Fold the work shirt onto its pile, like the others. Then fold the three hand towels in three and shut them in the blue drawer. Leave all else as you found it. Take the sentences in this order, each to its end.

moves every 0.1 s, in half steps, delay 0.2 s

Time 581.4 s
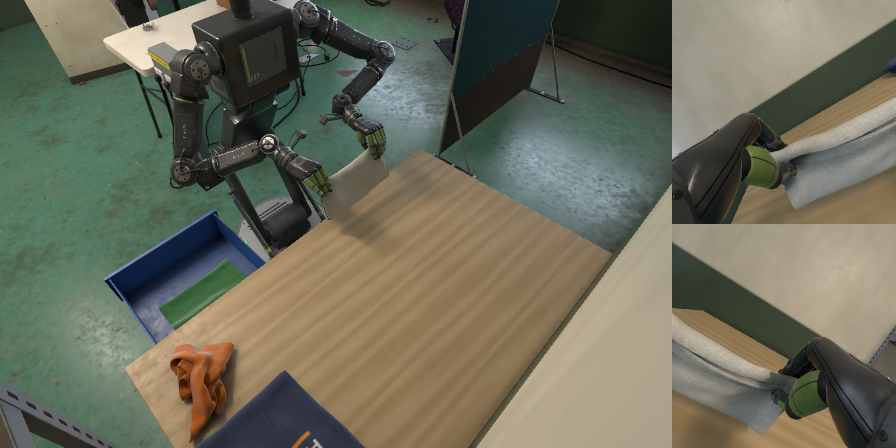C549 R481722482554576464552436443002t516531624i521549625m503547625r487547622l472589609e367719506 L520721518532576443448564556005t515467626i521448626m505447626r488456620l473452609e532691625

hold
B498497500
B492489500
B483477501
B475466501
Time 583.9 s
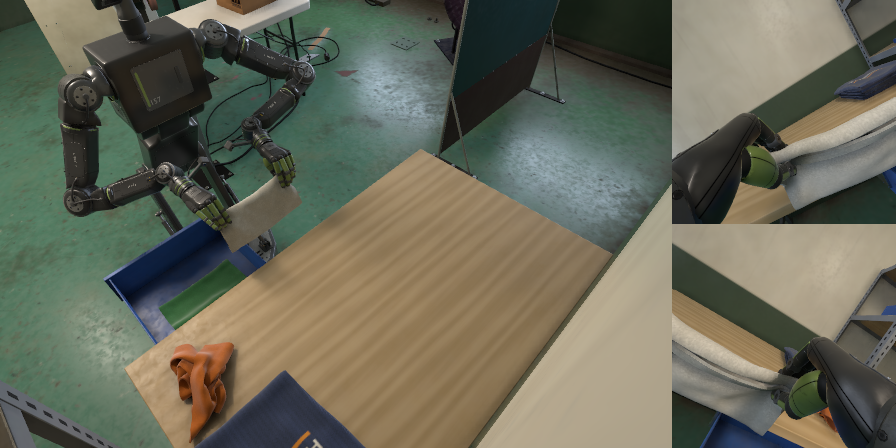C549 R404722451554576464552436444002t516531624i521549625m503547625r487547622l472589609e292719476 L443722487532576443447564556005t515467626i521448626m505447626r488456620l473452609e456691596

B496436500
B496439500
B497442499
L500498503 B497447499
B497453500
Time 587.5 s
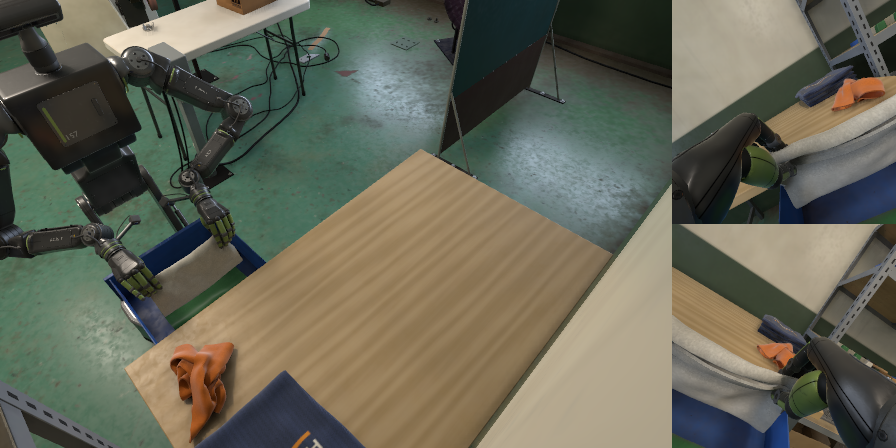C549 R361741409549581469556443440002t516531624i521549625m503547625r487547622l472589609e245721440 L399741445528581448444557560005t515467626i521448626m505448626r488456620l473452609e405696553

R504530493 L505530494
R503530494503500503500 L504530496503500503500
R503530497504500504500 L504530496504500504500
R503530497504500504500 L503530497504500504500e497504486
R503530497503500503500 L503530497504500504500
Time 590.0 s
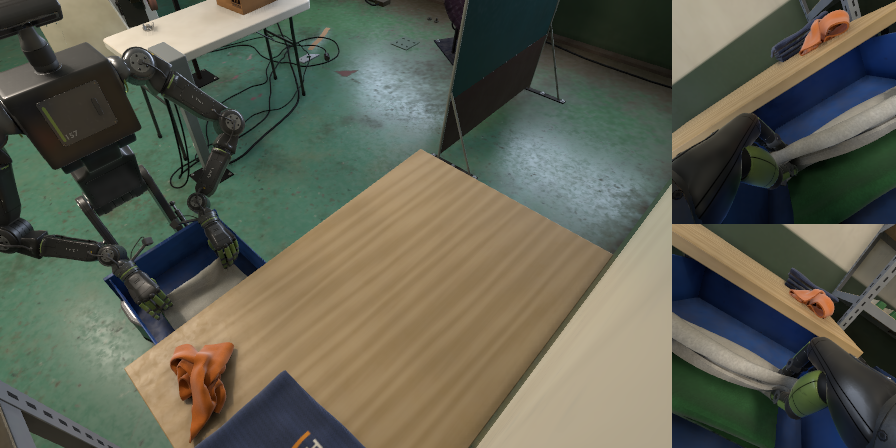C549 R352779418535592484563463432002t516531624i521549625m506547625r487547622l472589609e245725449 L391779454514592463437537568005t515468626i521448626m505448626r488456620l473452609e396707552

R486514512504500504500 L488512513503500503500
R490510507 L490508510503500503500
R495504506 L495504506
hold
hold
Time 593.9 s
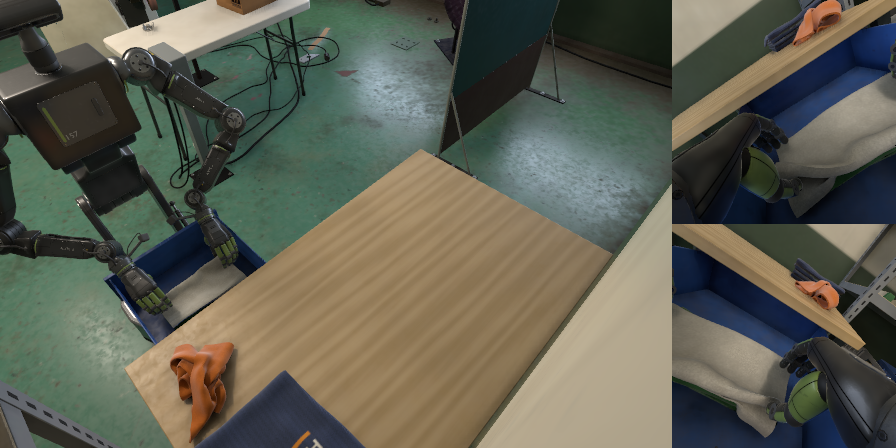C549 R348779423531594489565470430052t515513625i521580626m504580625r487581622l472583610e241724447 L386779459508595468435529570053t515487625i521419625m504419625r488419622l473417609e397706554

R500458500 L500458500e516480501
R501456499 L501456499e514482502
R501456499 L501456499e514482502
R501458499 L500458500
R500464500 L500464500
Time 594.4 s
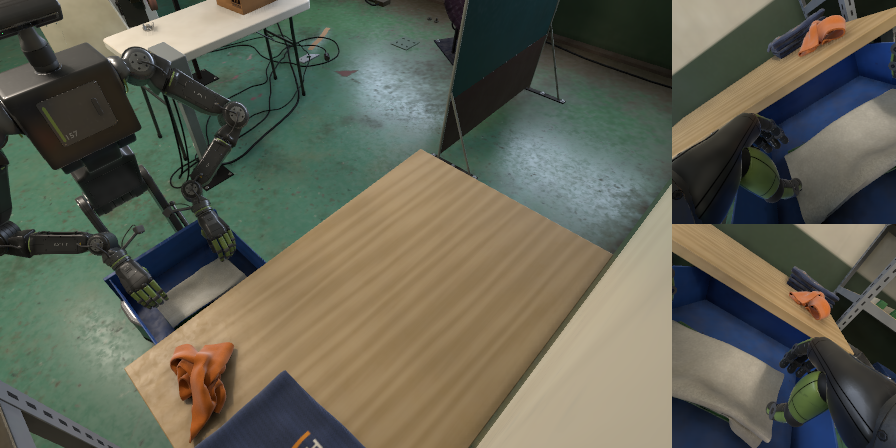C549 R348769423531594489565470430052t515513625i521580626m504580625r487581622l472583610e240722444 L387769458508595468435529570053t515487625i521419625m504419625r488419622l473417609e400702555

R500470500 L500470500
R500476500 L500478500
R499484499 L500484500
L500490500
R500496500
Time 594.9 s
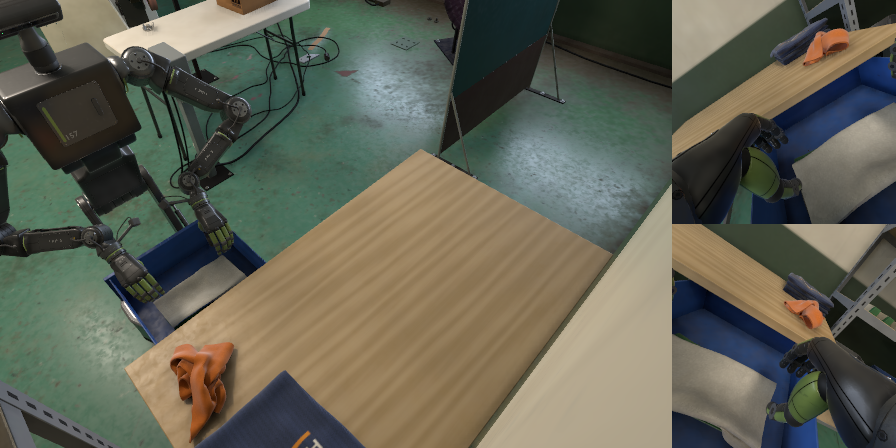C549 R348760422531594489565470430052t515513625i521580626m504581625r487581622l472583610e240720441 L387761458508595469435529570053t515487625i521419625m504419625r488419622l473417609e403699556

hold
R499498501
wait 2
R499484501t500505500i500490500m500495500r500495500l500490500 L497484500499500499500t500509499i500491500m500492500r500491500l500493500
R499470501 L500470500
R499454499t500505500i500494500m500495500r500495500 L501454501500498497500t500507500i500493500
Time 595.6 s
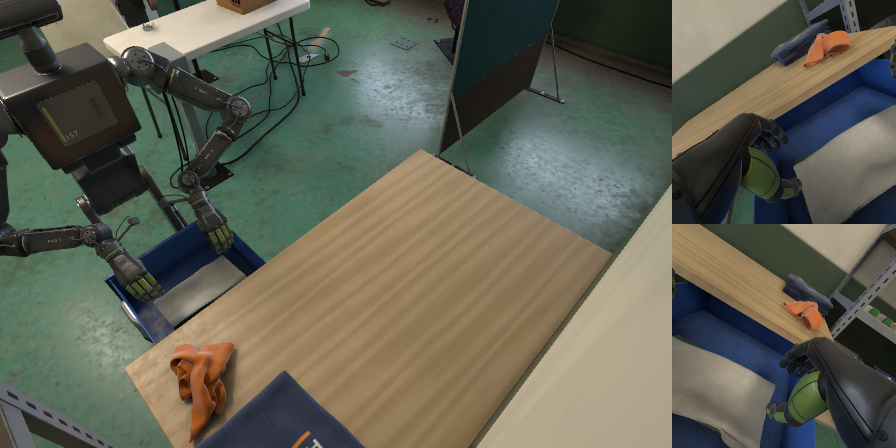C549 R348759422531594489565470430052t515513625i521580626m504581625r487581622l472583610e240720441 L387760458508595468435529570053t515487625i521419625m504419625r488419622l473417609e403698556

R497444497500502500500t500504500i500497500m500495500r500494500e505488477 L503444500500498497500e514478500
R497438497t500504500m500495500 L504438501497500497500l500498500e517472502
R498440496500502500500t500504500 L509436503e517472508
R496442493499504501500t500506499i500497499 L510438504494502500500e516472515
R493444493499506504500t500501500i500500499 L514440508493502499500e516468521
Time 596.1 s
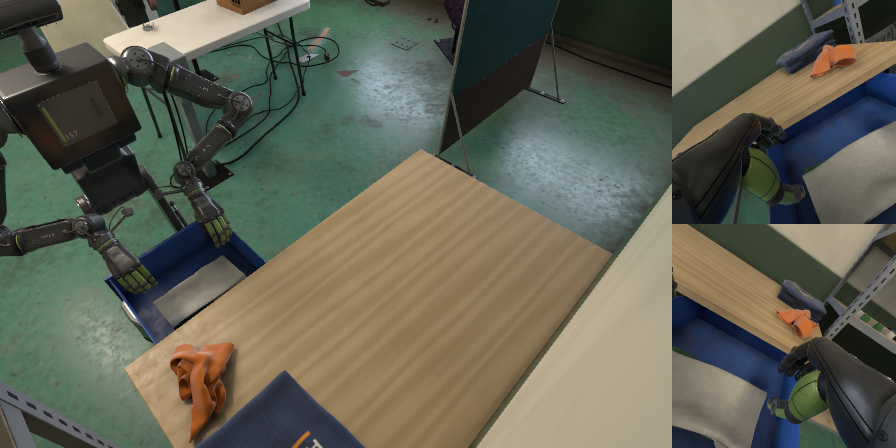C549 R348747422531594489565470430036t515520625i521571626m504573625r487572622l472573610e240718436 L388747458511594467435532569070t515496625i521411625m504411625r488410622l472410609e406694556

R491444489497508503500t500501500i500501500 L520440511492502500500
R488446486497508503500 L523442513493502502500
R484448485497508503500 L529442516492502500500
R481450482497506503500 L532442519492502500500
R481452479497506503500 L537444521492502500500
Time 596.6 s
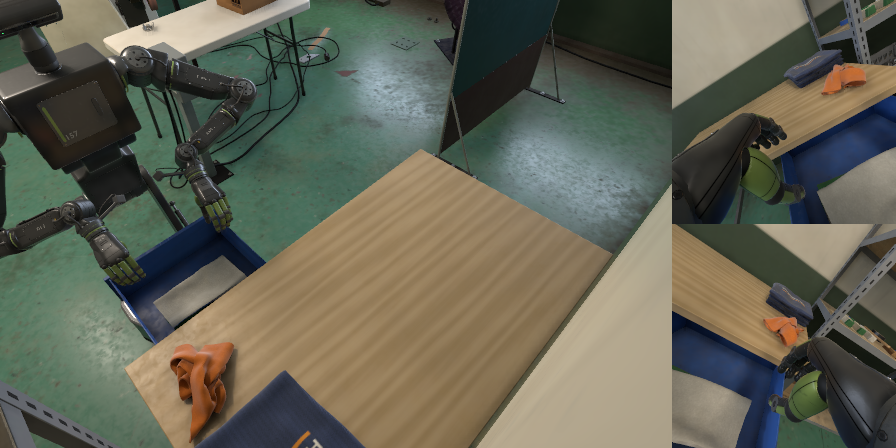C549 R346733418528595485561471427032t515523624i521571625m504571625r487571622l472573610e244716432 L393732460510592462436535568070t515496625i521411625m504411625r488410622l473410609e410685563

R478454477497508503500 L540446524492504500500
R475456474497508503500 L543448527492504500500
R474460473497508503500 L546450530493502502500
R474466473499506504500 L546454530494502500500
R474470473499506504500 L545458528493502499500
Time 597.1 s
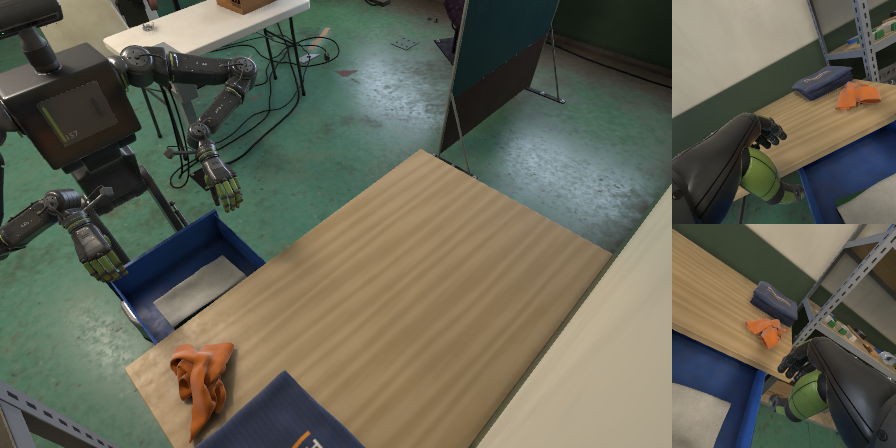C549 R341720412524595481557470423032t515524624i521571625m504571625r487571622l472573610e245713428 L404717465508589454438541567070t515496625i521411625m504411625r488410622l473410609e411674576

R478476477e490482482 L538468524494500500500
R482482484499504501500e491484486 L529478519496500502500
R490490490e496492493 L516486509
hold
hold
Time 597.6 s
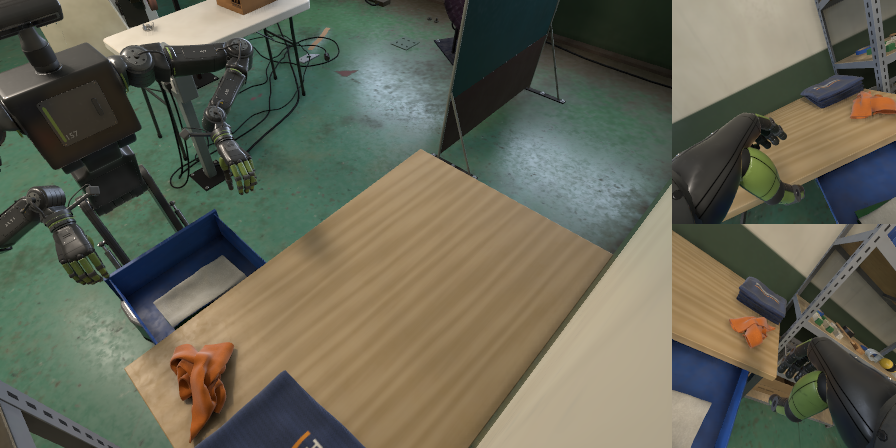C549 R335714406521596479554471421032t515524624i521571625m504571625r487571622l472573610e242708423 L415708472507586450438543566070t515496625i521411625m504411625r488410622l473410609e408664588

hold
hold
hold
L496500502
hold
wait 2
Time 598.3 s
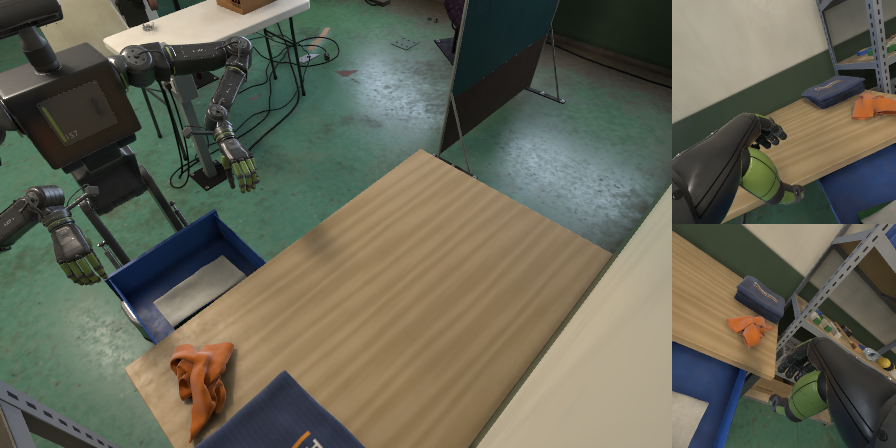C549 R335713405521596479554471421032t515524624i521571625m504571625r487571622l472573610e242708423 L416707472507586449438544566070t515496625i521411625m504411625r488410622l473410609e408664588

B500502500
B501507500
B501515500
B502524500
B502533500
B503540500
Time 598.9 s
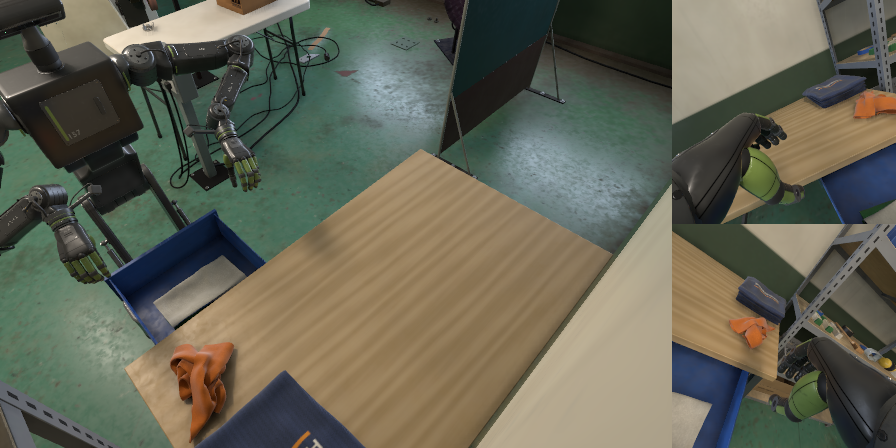C549 R337714407521596479553471421032t515524624i521571625m504571625r487571622l472573610e245708425 L418707474507586450438544566070t515496625i521411625m504411625r488410622l473410609e411664590

B503545500
B504551500
R497498500 B504555500
B505558500
B505561500
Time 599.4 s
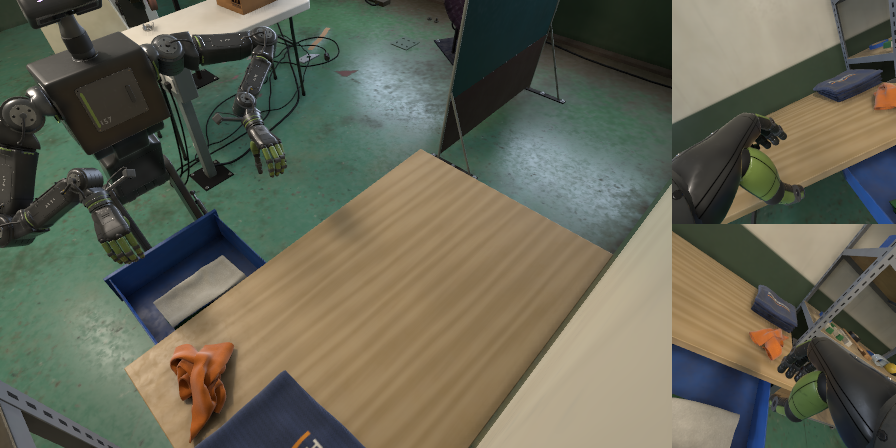C549 R356713423521596479553471421032t515524624i521571625m504571625r487571622l472573610e262708439 L438707490507586450438544566070t515496625i521411625m504411625r488410622l473410609e428664604

L499498501 B505563500
B504563500
B504563500
B504560500
B504557500
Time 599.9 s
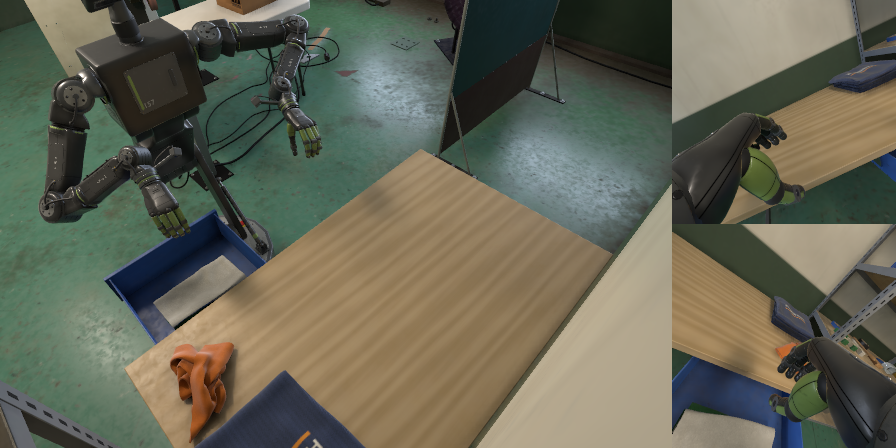C549 R383713443520596479554471421032t515524624i521571625m504571625r487571622l472573610e288708459 L464707510507586449438543566070t515496625i521411625m504411625r488410622l473410609e454664624

B504553500
B504548500
B503541500
B503534500
B502527500
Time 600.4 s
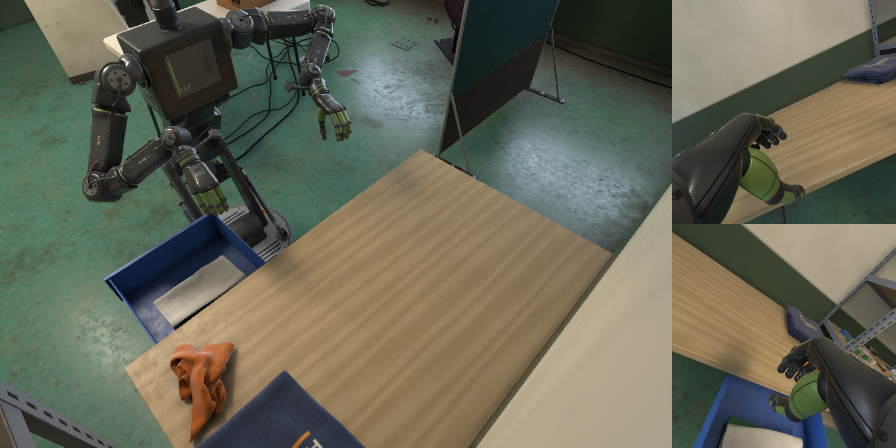C549 R406713462520596479554471421032t515524624i521571625m504571625r487571622l472573610e311708478 L487707529507586449438543566070t515496625i521411625m504411625r488410622l473410609e477664643

B502520500
B501511500
B502505500
B510505500
B524511500
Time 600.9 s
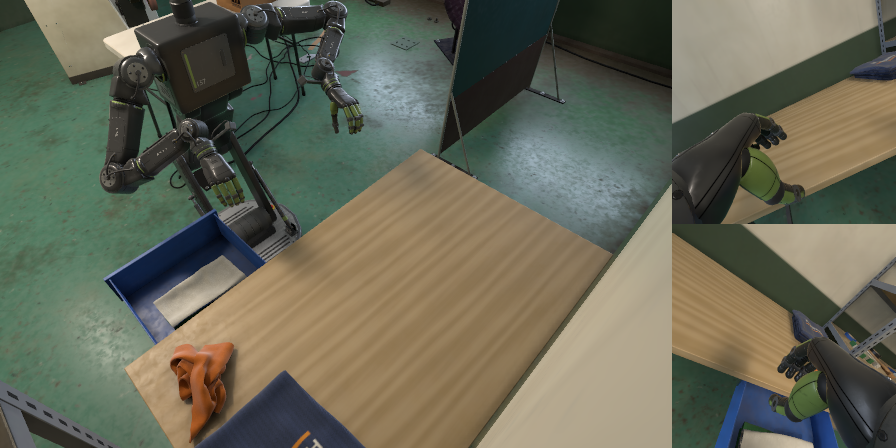C549 R415713469520596479554471421032t515524624i521571625m504571625r487571622l472573610e321708486 L496707536507586449438544566070t515496625i521411625m504411625r488410622l473410609e488664651

L507502498500500500500 B537517500
B545522500
B547524500
B544522500
B536517500
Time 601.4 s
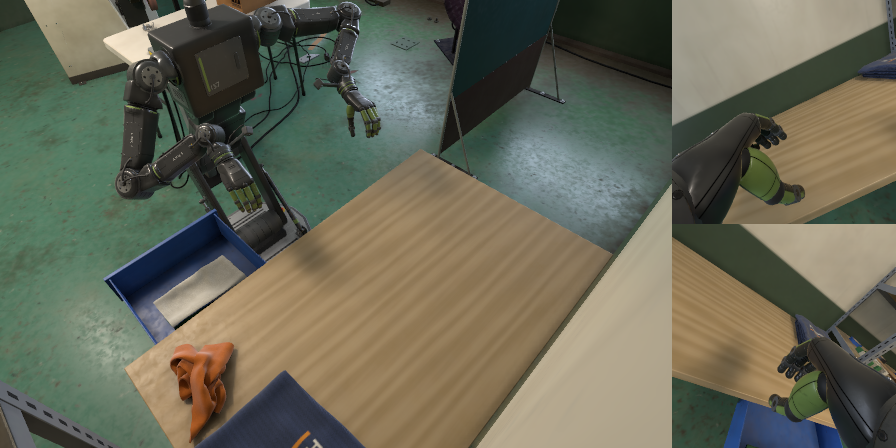C549 R432713461521596479553471421032t515524624i521571625m504571625r487571622l472573610e337708480 L513707528507586449439544566070t515496625i521411625m504411625r488410622l473410609e502664645

B524511501
B510505500
B505501500
B510499500
B520499500
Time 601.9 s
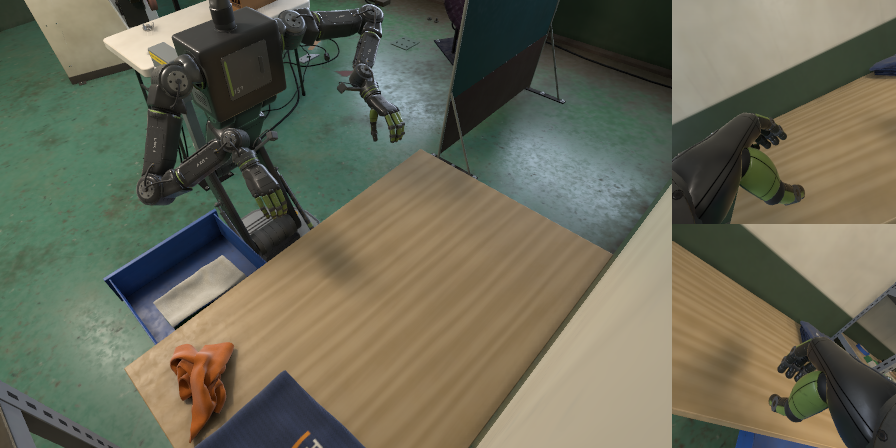C549 R446713456520596479554471421032t515524624i521571625m504571625r487571622l472573610e353708474 L527707523507586449438544566070t515496625i521411625m504411625r488410622l473410609e519663639

B529500500
B537501500
B543501500
B549500500
B552500500
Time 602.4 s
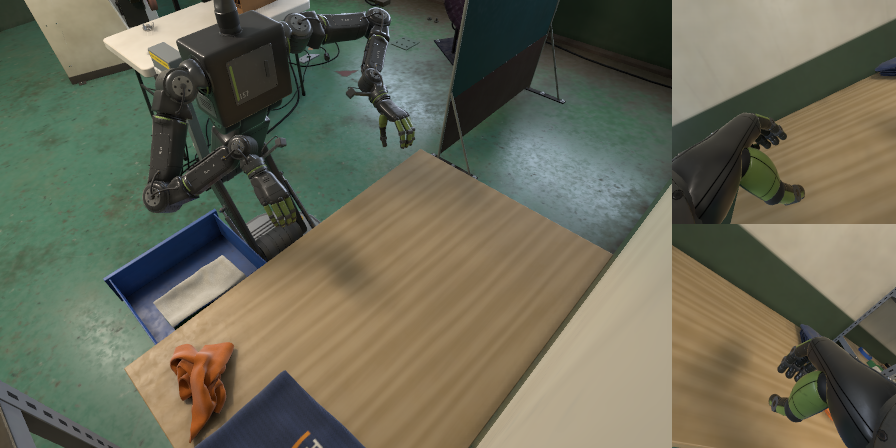C549 R455713445521596479554471421032t515524624i521571625m504571625r487571622l472573610e362708465 L536707512507586449438544566070t515496625i521411625m504411625r488410622l473410609e527664630

B555500499
B557500499
B559499500
B558500500
B556500500
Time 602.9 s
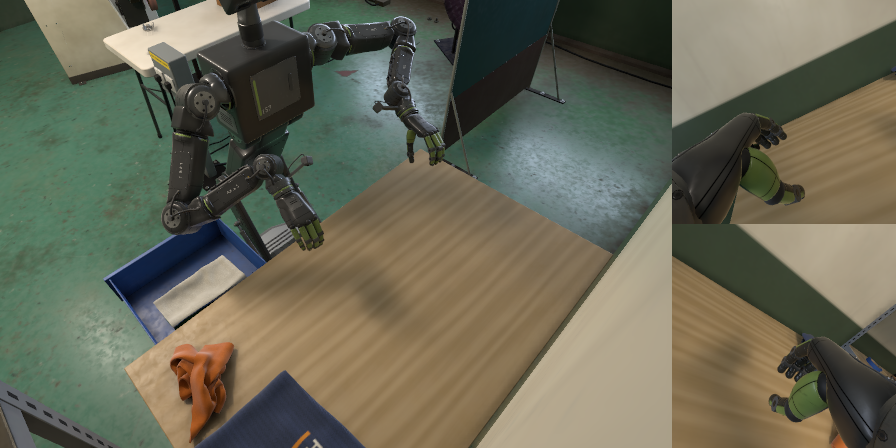C549 R475713424521596479553471421032t515524624i521571625m504571625r487571622l472573610e381708444 L556707491507586449439544566070t515496625i521411625m504411625r488410622l473410609e547664609

B552500500
B548500500
B543500499
B536500499
B528500500
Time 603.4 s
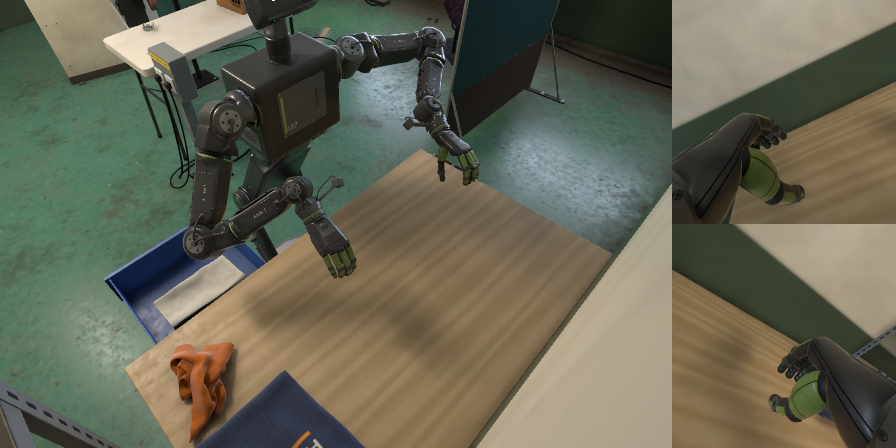C549 R494713403520596479553471421032t515524624i521571625m504571625r487571622l472573610e400708422 L576707470507586449439544566070t515496625i521411625m504411625r488410622l473410609e566664588

B520500500
B512500500
hold
hold
R484498493500502500500 B500500500
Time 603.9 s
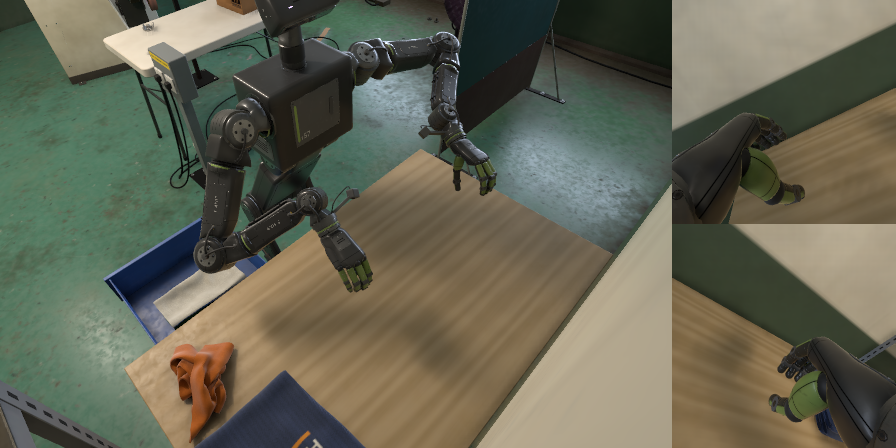C549 R502713394520596479553471421032t515524624i521571625m504571625r487571622l472573610e409708412 L583707461507586449439544566070t515496625i521411625m504411625r488410622l473410609e576663578

R474500481501506501500
R462502470503510503500
R452502463503512503500
R441500461502514504500
R434500460502514504500
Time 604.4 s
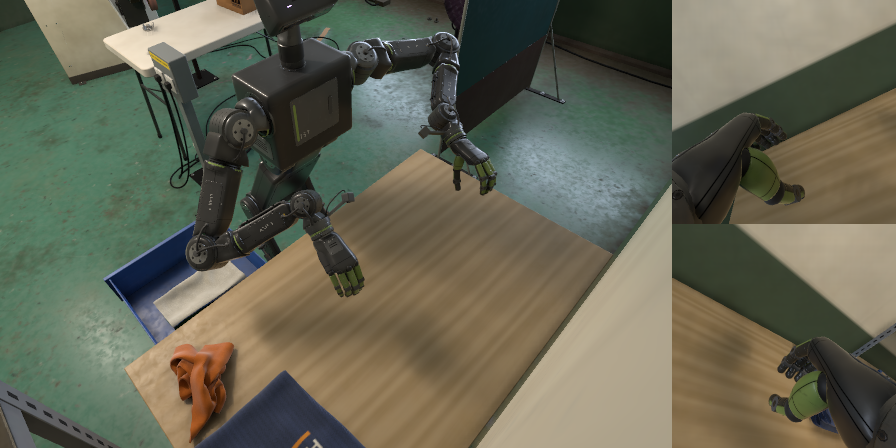C549 R496714390518596479549473417032t515524624i521571625m504571625r487571622l472573610e406706412 L584707461507586449439544566070t515496625i521411625m504411625r488410622l473410609e576664577

R432500458503514506500
R435500458503516506500e448462498
R436502457502516504500
R438504455502516504500
R436504457504516504500
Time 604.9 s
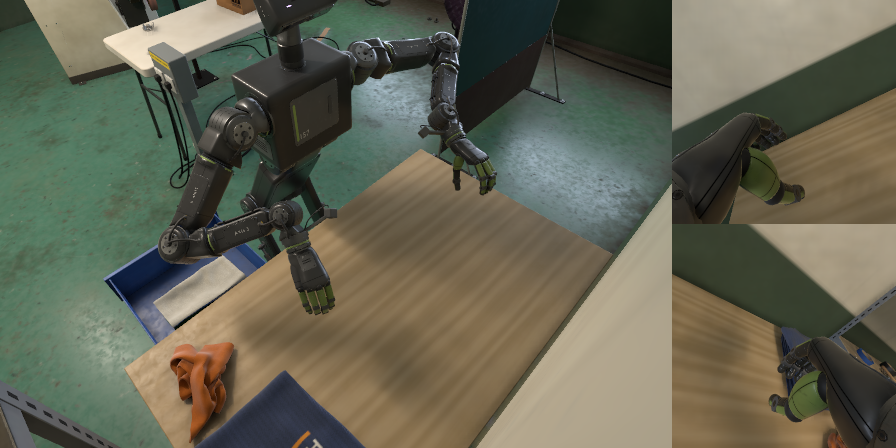C549 R478714379511597480539477411032t515524624i521571625m504571625r487571622l472573610e391698412 L583707461507586449439544566070t515496625i521411625m504411625r488410622l473410609e576664577

R435500458504514504500
R435502458503514503500
R435504458503514503500
R434504460503514503500e458452510
R432502461504514504500
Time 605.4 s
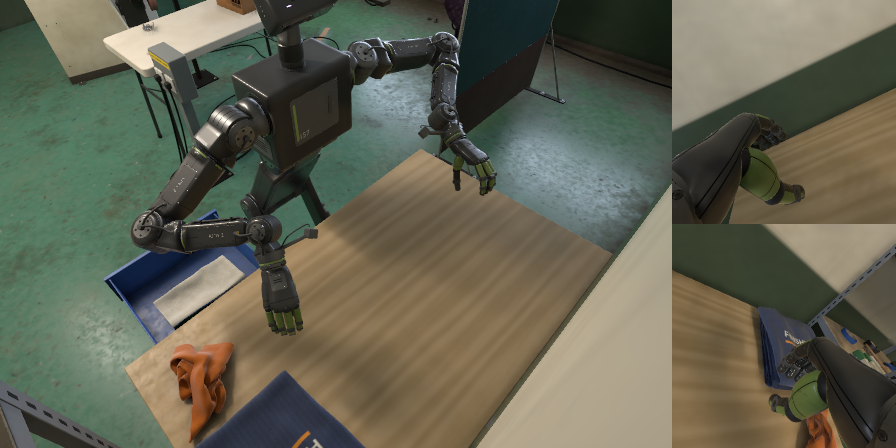C549 R461716367506598482526481405032t515524624i521571625m504571625r487571622l472573610e378687414 L583707461507586449439544566070t515496625i521411625m504411625r488410622l473410609e576664577

R432502461506514503500
R432504461504512501500
R432506461503512503500
R432506461503514503500
R435506461504514501500
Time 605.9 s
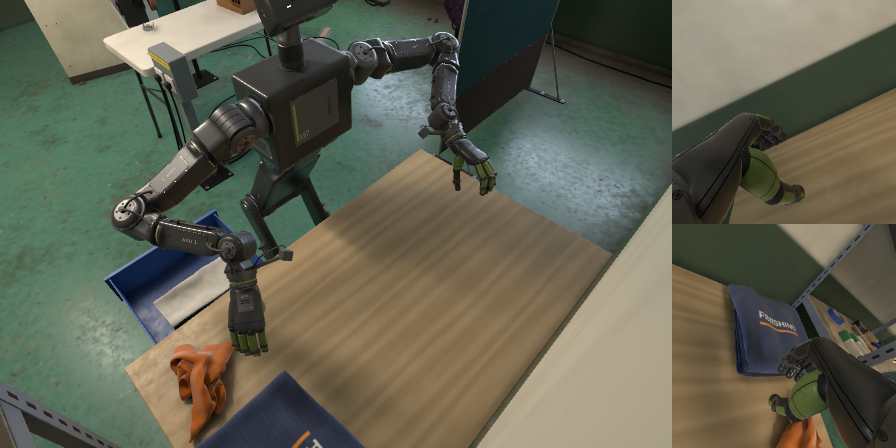C549 R442718356502599486515486402032t515524624i521571625m504571625r487571622l472573610e368679419 L583707461507586449439544566070t515496625i521411625m504411625r488410622l473410609e576664577

R436506460504514501500e492500512
R439508457503514503500
R440508455504514504500
R442510454504514504500
R443512452503512503500
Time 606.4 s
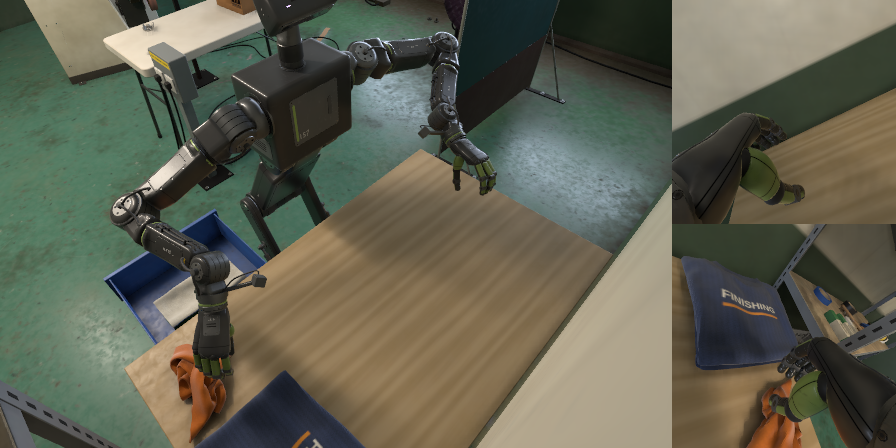C549 R425721344498600490503490401032t515524624i521571625m504571625r487571622l472573610e366680423 L583707461507586449439544566070t515496625i521411625m504411625r488410622l473410609e576664577

R446518452504510501500
R449522452504510501500e505482483
R452524455504510501500
R455526461503510503500
R465522470501508501500
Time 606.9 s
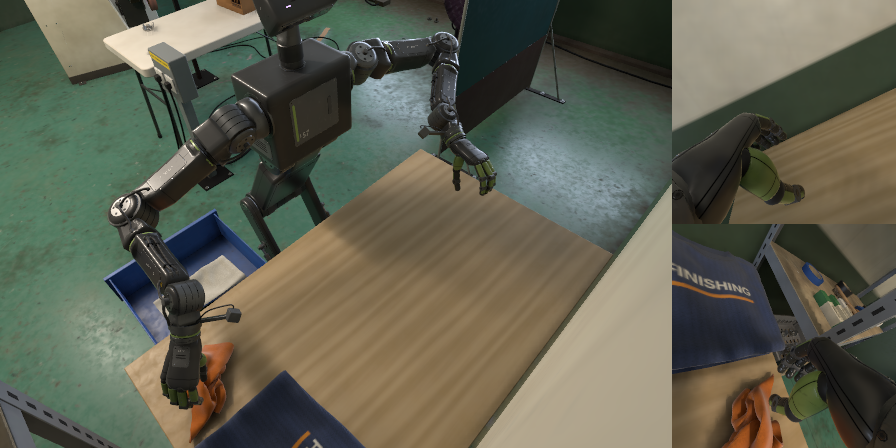C549 R410726331496600496492495400032t515524624i521571625m504571625r487571622l472573610e367678420 L583707461507586449439544566070t515496625i521411625m504411625r488410622l473410609e576664577

R477514478501506501500
R488506489
hold
hold
R499496504
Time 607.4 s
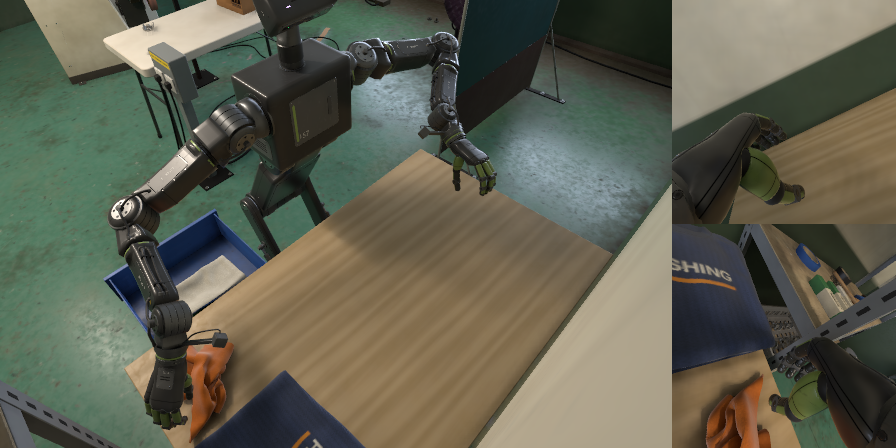C549 R403731325495600498487498401032t515524624i521571625m504571625r487571622l472573610e369675416 L583707461507586449439544566070t515496625i521411625m504411625r488410622l473410609e576664577

hold
hold
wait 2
R503498503
hold
hold
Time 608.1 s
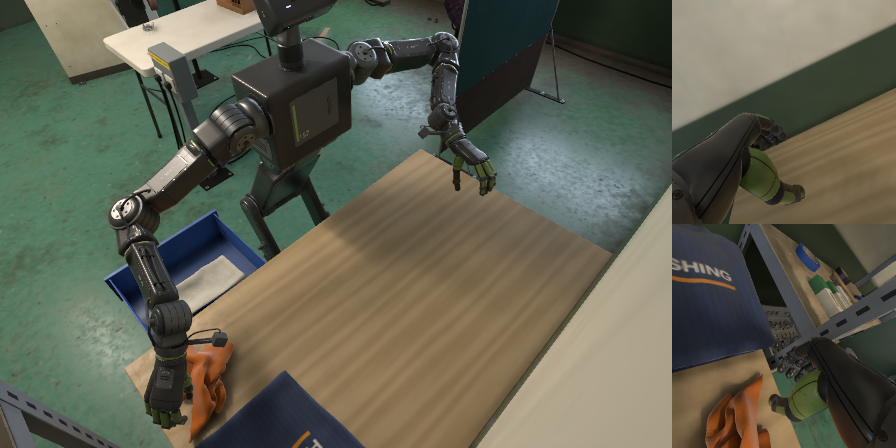C549 R403731325494600498487497401032t515524624i521571625m504571625r487571622l472573610e369676416 L583707461507586449439544566070t515496625i521411625m504411625r488410622l473410609e576664577

hold
R499502499
R496510496500502500500
R493520490501504499500
R491528489
R493530490501504499500
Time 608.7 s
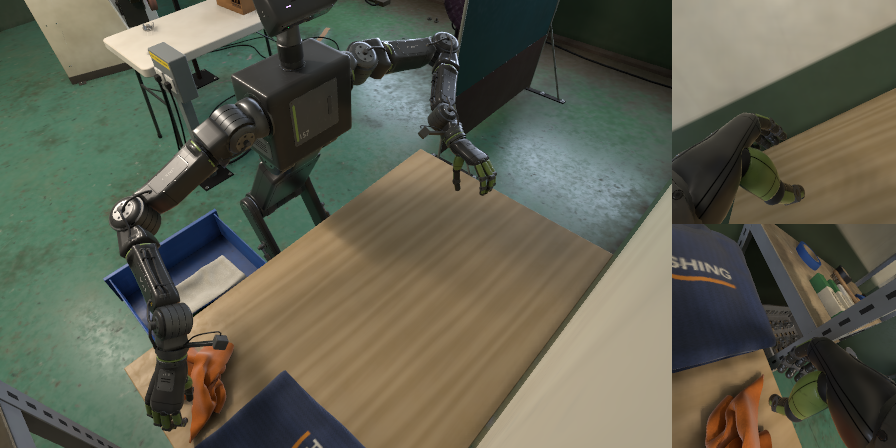C549 R403733324494600498486498401032t515524624i521571625m504571625r487571622l472573610e370676415 L583707461507586449439544566070t515496625i521411625m504411625r488410622l473410609e576664577

R494530492501504499500
R496532496
R497532500500502497500
R500534503
R500534503499502499500
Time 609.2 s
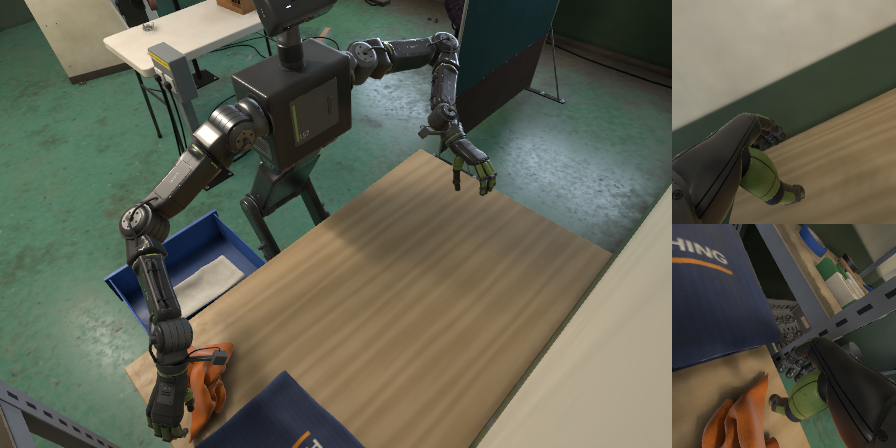C549 R401742321496600500483500401032t515524624i521571625m504571625r487571622l472573610e374681414 L583707461507586449439544566070t515496625i521411625m504411625r488410622l473410609e576664577

R502534504
R500530503500502500500
R500524503
R500516503
R500506503
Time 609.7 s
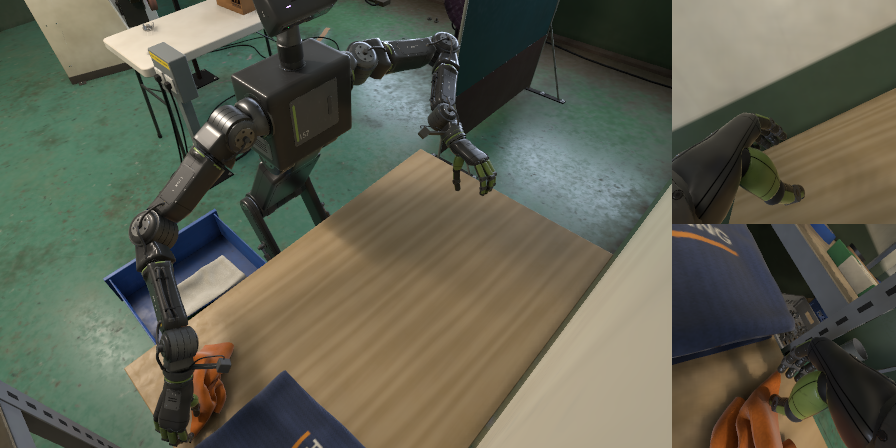C549 R402752322497600501482500402032t515524624i521571625m504571625r487571622l472573610e377687415 L583707461507586449439544566070t515496625i521411625m504411625r488410622l473410609e576664577

hold
hold
R500498503
R500498503
hold
hold
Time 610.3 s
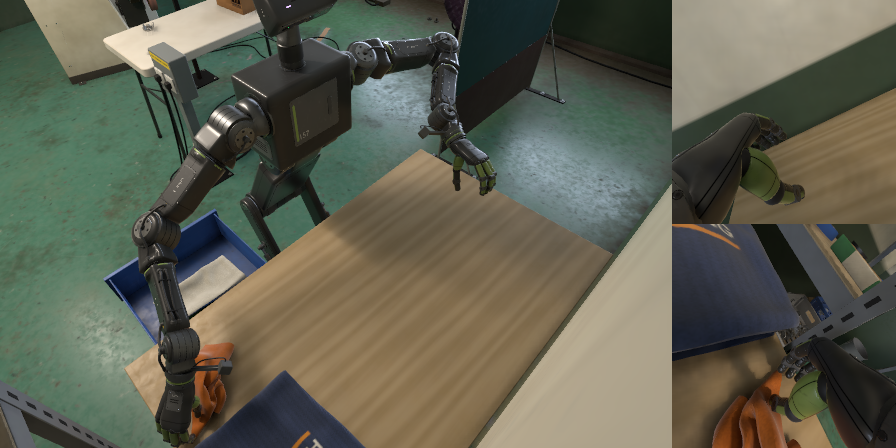C549 R402754322497600500482500402032t515524624i521571625m504571625r487571622l472573610e378689415 L583707461507586449439544566070t515496625i521411625m504411625r488410622l473410609e576664577

hold
R499496501
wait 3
R501498501
R506500503
R506504503
R503504503
R500504503
R500504503
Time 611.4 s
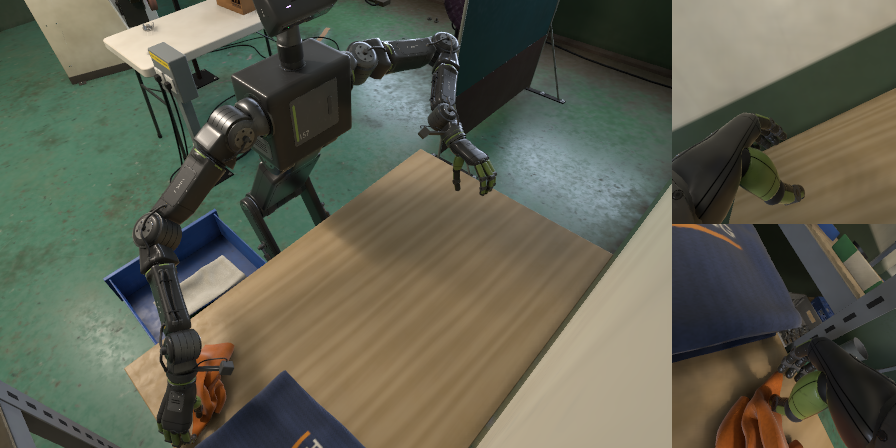C549 R402754321497600500482500402032t515524624i521571625m504571625r487571622l472573610e378689415 L583707461507586449439544566070t515496625i521411625m504411625r488410622l473410609e576664577

R500506503
R500506503t500499500
R500506503
R500506503
Ri500499500
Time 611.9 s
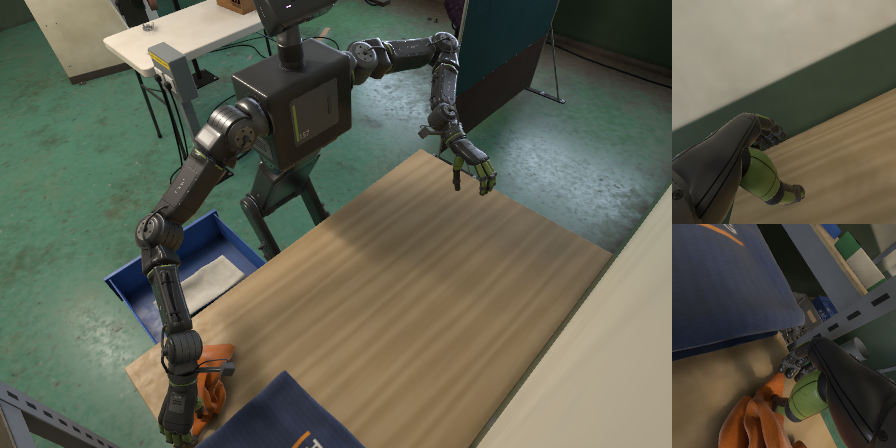C549 R403756321497600500482500402032t515523624i521571625m504571625r487571622l472573610e379690415 L583707461507586449439544566070t515496625i521411625m504411625r488410622l473410609e576664577

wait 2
Rt501504500i500495500m500495500r500494500l500495500
hold
R497506503t501505500i500494500m500495500r500494500l500495500
R499508501t501505500i500494500m500495500r500494500l501494500
Rt501505500i500494500m500495500r500494500l501494500
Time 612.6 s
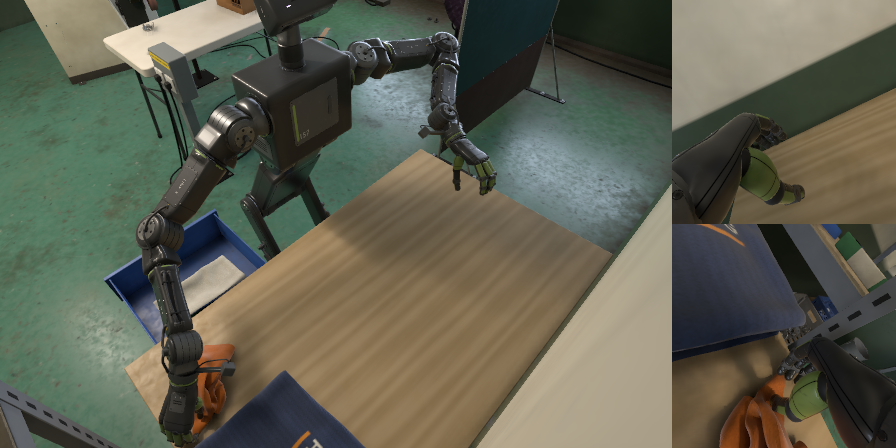C549 R403756322497600500482500402027t514524624i521566626m504567625r487566622l472569610e379690415 L583707461507586449439544566070t515496625i521411625m504411625r488410622l473410609e576664577

Rt501506500i500494500m500495500r500494500l500494500
R497506503t501502500i500494500m500495500r500494499l500494500
Ri500493500m500495500r500494499l500494500
Ri500493500m500495500r500494500l500494500
Ri500492499m500494500r500495500l500494500
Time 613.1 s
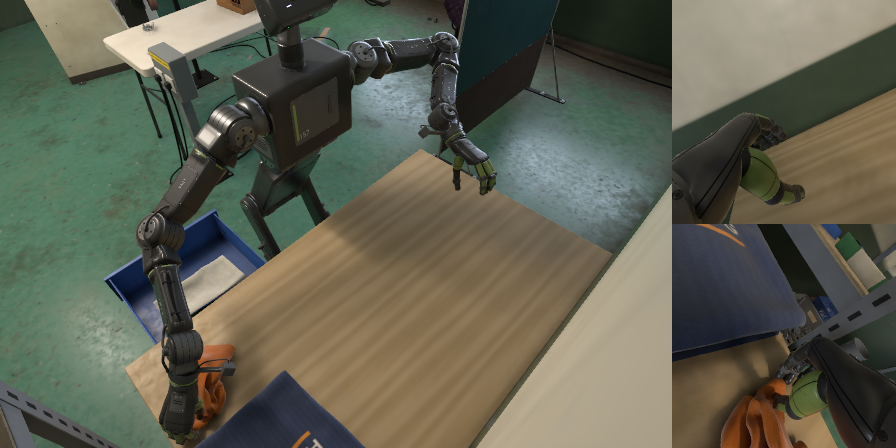C549 R403756322497600500482500402018t514526625i521559626m504559626r487557622l472560610e379690415 L583707461507586449439544566070t515496625i521411625m504411625r488410622l473410609e576664577

Ri500491498m500494500r500495500l500494500
Ri499491498m500494500r500495500l500494500
Rm500494500r500496500
Rt502510498m500498499
Rt503524494i499490496m501495497l501499499
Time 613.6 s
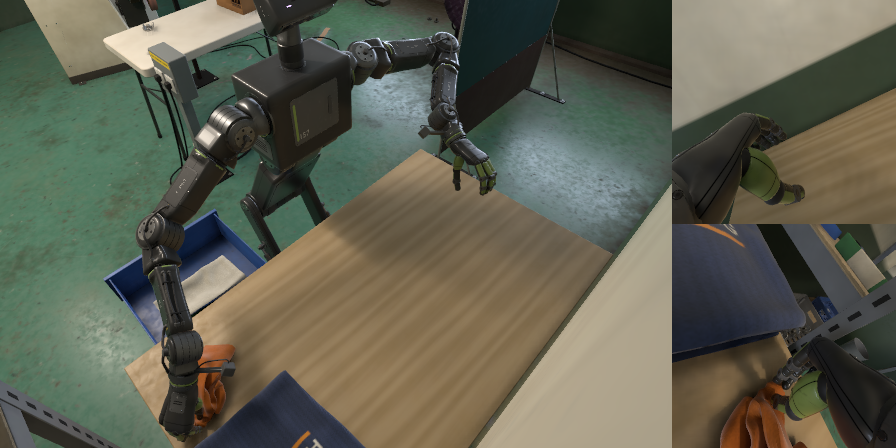C549 R403756321497600500482500402010t513525625i521550626m504551626r487549622l472551610e379690415 L583707461507586449439544566070t515496625i521411625m504411625r488410622l473410609e576664577

Rt505536487i498485492m501493495
R497508503t506537485i498483491m501491495
Rt506536485i497482491m500490495
hold
hold
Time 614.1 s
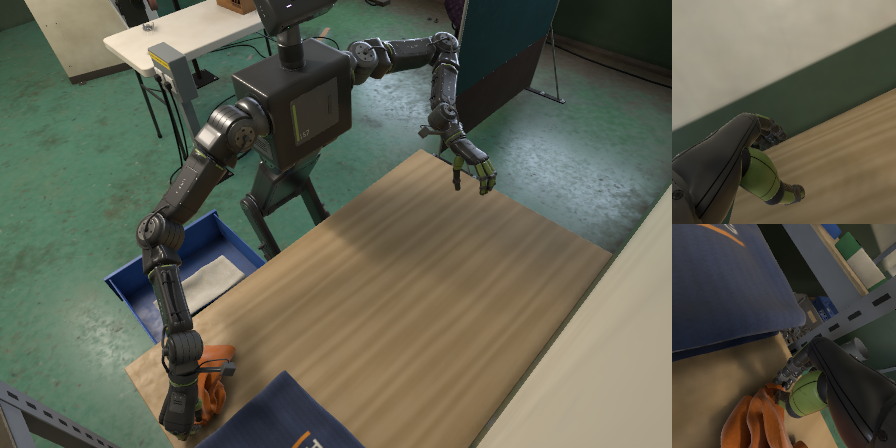C549 R403756322497600500482500402002t513532624i521548625m505550625r487547622l473549609e379690415 L583707461507586449439544566070t515496625i521411625m504411625r488410622l473410609e576664577

Rt506535484m503489495
hold
R497506503
hold
hold
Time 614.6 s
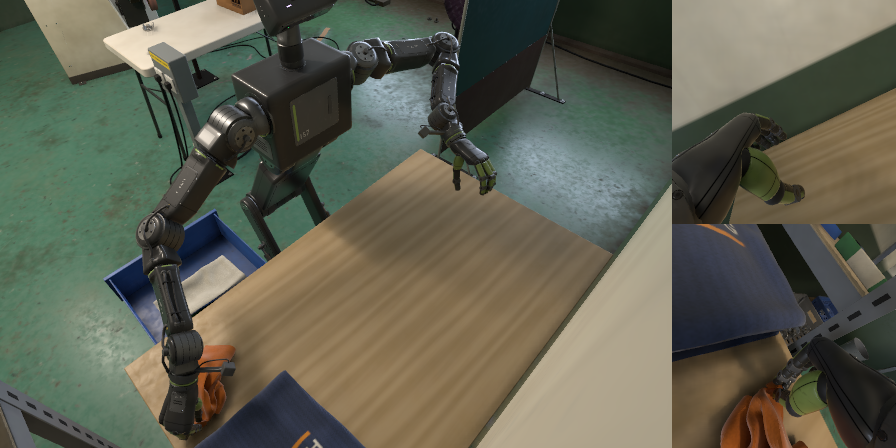C549 R403756322497600500482500402001t514533624i521548625m506549626r487547622l473549609e379690415 L583707461507586449439544566070t515496625i521411625m504411625r488410622l473410609e576664577

hold
R497508503
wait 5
R499494501500500500500
R500486503
R500474506
R502460507497500500500
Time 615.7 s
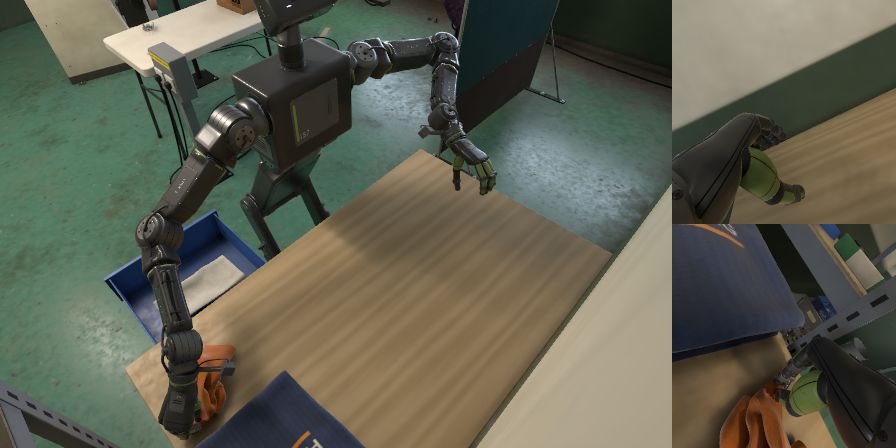C549 R403755322497600500482500402000t514533624i521548625m507549626r487547622l473549609e379690415 L583707461507586449439544566070t515496625i521411625m504411625r488410622l473410609e576664577

R503450508
R503448511497498500500
R503446511496498502500
R503450514496498502500
R506450517496496499500
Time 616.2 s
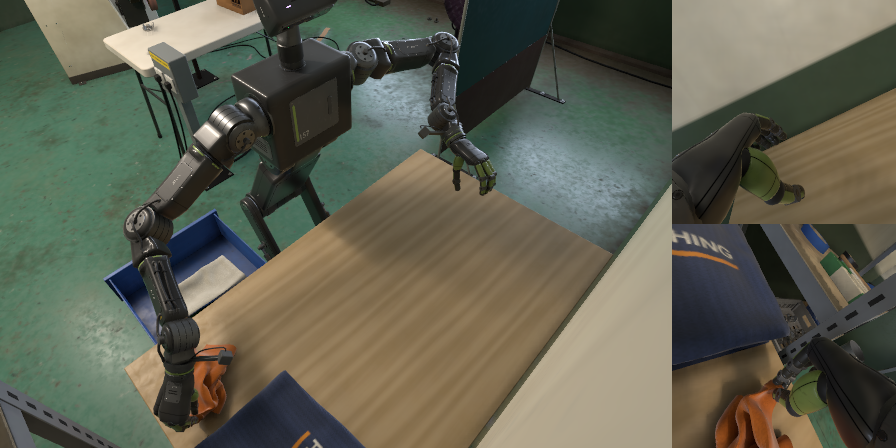C549 R403744323497600498482497402000t514533624i521548625m507549626r487547622l473549609e374685416 L583707461507586449439544566070t515496625i521411625m504411625r488410622l473410609e576664577

R506450520496496499500
R509450522496496502500
R508452524496496502500e482484513
R508456524496498499500e482490516
R507460525497498500500
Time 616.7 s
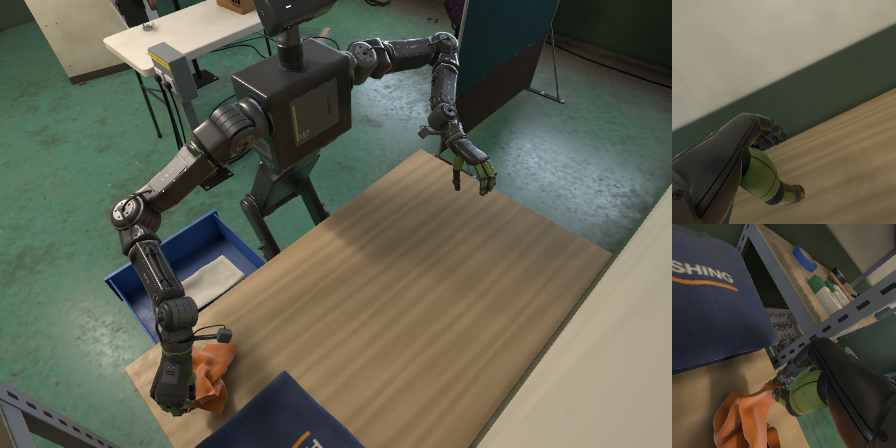C549 R405731327496600493485493401000t514533624i521548625m507549626r487547622l473549609e368678419 L583707461507586449439544566070t515496625i521411625m504411625r488410622l473410609e576664577

R506468522497498500500
R505476515497498500500
R503488508
hold
hold
